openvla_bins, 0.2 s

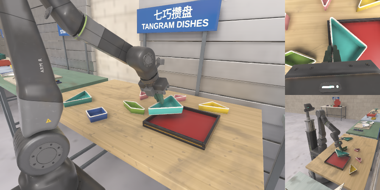R 78 24 655, 37 66 65, 80 13 -58, 4. Base. Camera 320, 0 -94 -34

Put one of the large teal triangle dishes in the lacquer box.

128 137 130 128 128 128 0 128 128 128
